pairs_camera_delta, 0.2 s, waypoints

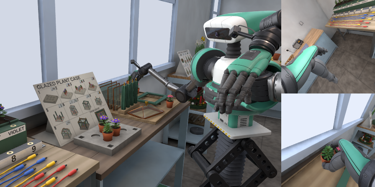R -80 -87 1912, -58 72 37, 4 -43 90, 43, tips 15 17 124, 23 75 125, 7 74 125, -10 42 56, -22 41 51. L 230 24 629, -4 97 26, 81 -12 57, 96, tips 15 12 123, 21 -106 124, 4 -106 125, -13 -107 122, -28 -104 102. Base. Camera 550, 5 -96 -26

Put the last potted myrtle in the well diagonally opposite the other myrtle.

R: position x=-6 y=-8 z=-41 rotation rx=+0.3 ry=-5.3 rz=-1.5 grip=-14 thumb thumb_x=+1 thumb_y=+14 thumb_z=-2 index index_x=-1 index_y=-8 index_z=-1 middle middle_x=+0 middle_y=-8 middle_z=-2 ring ring_x=+0 ring_y=-1 ring_z=+1 little little_x=+0 little_y=+0 little_z=+0 | L: position x=+0 y=+0 z=+0 | base forward=+0 left=+0 turn_left=+0.0
